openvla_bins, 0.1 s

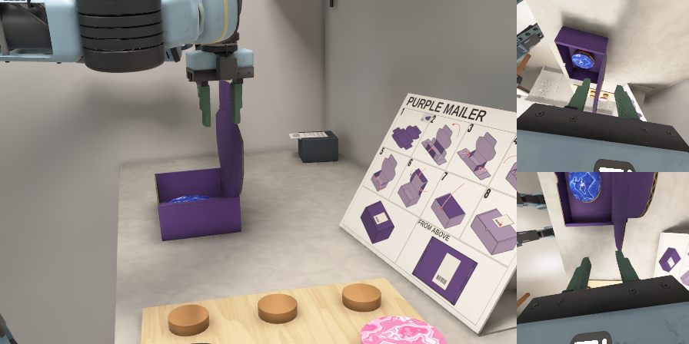R -67 -99 947, 0 94 34, 92 -14 38, 46. L -112 -181 1313, 14 91 -38, 98 -7 19, 45. Base. Camera 397, -4 -96 -26

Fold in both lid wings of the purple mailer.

138 125 132 130 139 134 106 130 131 127 128 128 129 104 128 128 128
